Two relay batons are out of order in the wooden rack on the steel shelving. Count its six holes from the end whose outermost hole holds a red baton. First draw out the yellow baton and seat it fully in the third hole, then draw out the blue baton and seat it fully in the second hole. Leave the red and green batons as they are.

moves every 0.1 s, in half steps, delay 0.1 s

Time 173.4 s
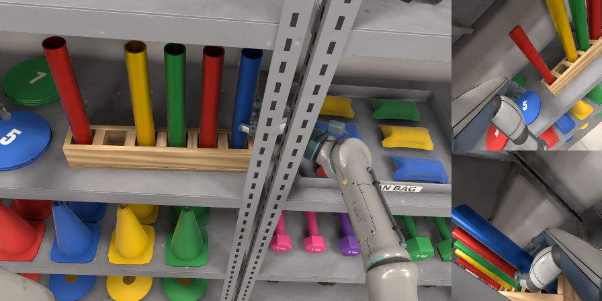C550 R519638384401501489489500599035t515522622i521573623m504572623r487573620l472575608e569636278 L411624352501600500491500400093t515510622i521397619m504395623r487394619l472398598e355641305

Ri500494500m500497500r500494500l500496500
Rt500504499i500498500r500494500l500494500
Rt501511497i500496499m500498499r500498500
Rt501517495i500494499m500497499r501497499
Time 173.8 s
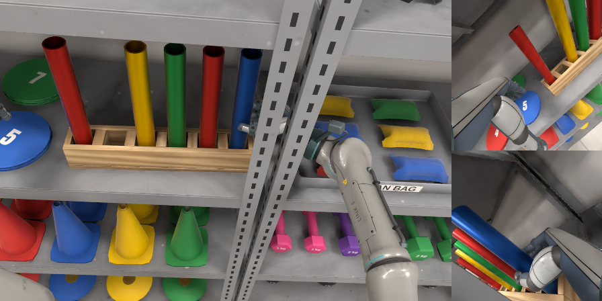C550 R519638384401501489489500599033t515522623i521570623m504570623r487569620l472568608e569636278 L411624352501600500491500400093t515510622i521397619m504395623r487394619l472398598e355641305

Rt501518494i500492498m500496498r501496499
R500498500t501518495i499490498m501494498l500498500
R500478500r500496499
R499456498
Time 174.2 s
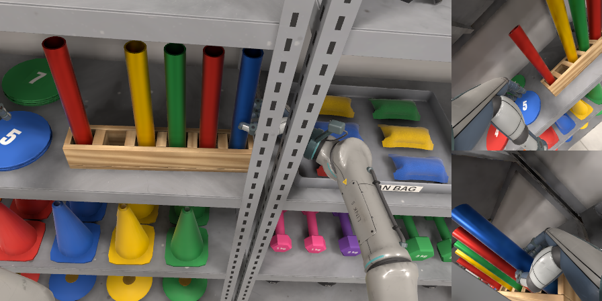C550 R519636384401500489489500599031t515524622i521570623m504570623r487569620l472566608e569635278 L411625352501600500491500400093t515510622i521397619m504395623r487394619l472398598e355641305

R497440499
R499434498 L499500498
R500442500
R500458500
